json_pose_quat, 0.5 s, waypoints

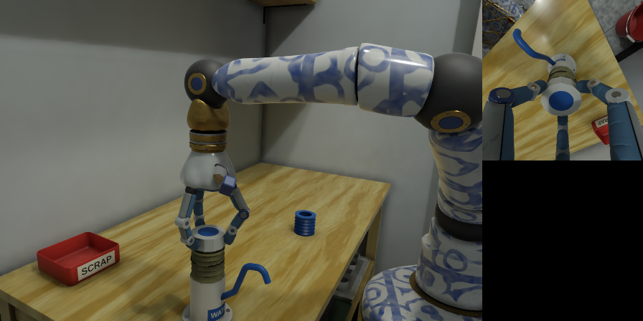R 509 194 161, 0 0 -100, 99 14 0, 53, tips 0 -35 146, 28 15 146, -31 18 146. Base. Camera 320 719 428, 24 -94 -24, -97 -26 3
{"arm": {"position": [0.509, 0.194, 0.161], "rotation": [0.000, 0.656, 0.754, 0.000], "gripper": 0.053, "thumb": [0.000, -0.035, 0.146], "index": [0.028, 0.015, 0.146], "middle": [-0.031, 0.018, 0.146]}, "base": [0.000, 0.000, 0.000]}

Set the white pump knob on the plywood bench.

{"arm": {"position": [0.511, 0.192, 0.162], "rotation": [-0.001, 0.203, 0.979, 0.000], "gripper": 0.037, "thumb": [0.000, -0.011, 0.137], "index": [0.000, 0.001, 0.131], "middle": [-0.002, -0.001, 0.132]}}
